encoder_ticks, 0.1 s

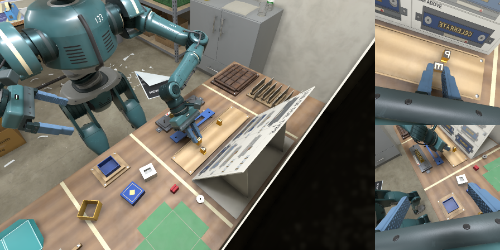R joints 31 64 1 126 -69 87 -20, 364 -221 1139, 24 70 -67, 94 -33 0, 110. L joints 71 30 -88 100 -145 77 81, 558 103 901, 62 4 -79, 7 -100 1, 17. Torso joints 411. Base. Camera 855 -267 1534, -44 47 -76, 73 69 0
2406,2780,2065,3484,1266,3036,1821,110,2853,2394,1044,3191,393,2919,2971,17,411,0,0,2048

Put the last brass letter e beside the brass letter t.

2406,2780,2064,3485,1266,3036,1821,110,2880,2436,1062,3245,433,2917,2920,0,412,0,0,2048
